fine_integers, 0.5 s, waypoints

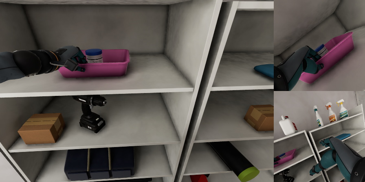R 362 -87 178, 16 91 -38, 92 -1 38, 96, tips 15 -12 123, 21 106 124, 4 106 125, -13 107 122, -28 104 102. L 362 565 53, 55 32 -77, -66 -39 -64, 1, tips 16 -38 124, 22 -55 126, 4 -51 124, -12 -48 121, -28 -52 109. Camera 121 62 243, 65 57 -51, 66 -75 0
36215,-8703,17807,-13830,-17758,-13382,9600,1492,-1201,12307,2112,10563,12425,394,10631,12533,-1256,10666,12163,-2815,10435,10224,36197,56469,5335,-21696,12404,-4531,56,1646,-3784,12405,2182,-5540,12557,431,-5141,12433,-1227,-4833,12129,-2763,-5219,10910

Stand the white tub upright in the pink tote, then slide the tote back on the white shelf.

36259,-8707,17793,-13828,-17750,-13402,9600,1492,-1200,12307,2113,10562,12425,393,10631,12533,-1256,10666,12164,-2815,10434,10224,32703,54011,5367,-21437,12874,-4722,0,1734,-5677,11668,2029,-4431,12136,386,-4911,12282,-1196,-4724,12088,-2691,-5244,10848
